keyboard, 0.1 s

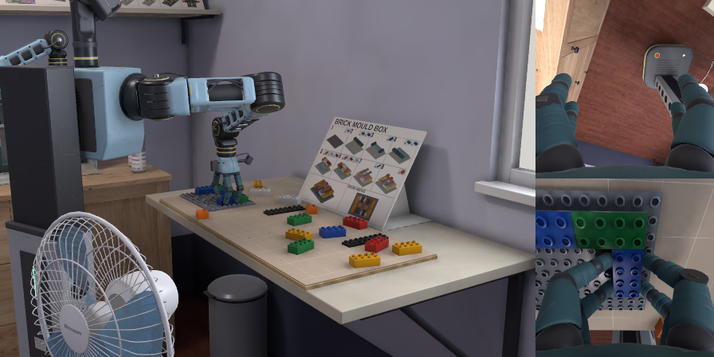R -127 474 1855, 1 100 -1, 54 -1 -84, 25, tips 19 -17 129, 19 23 130, -19 22 131, -19 -18 130. L -698 212 2082, 0 100 0, 83 0 -55, 112, tips 19 66 131, 19 -66 131, -19 -66 131, -19 66 131. Base. Camera 510, 0 22 98, 100 1 0

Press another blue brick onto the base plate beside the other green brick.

R> x15
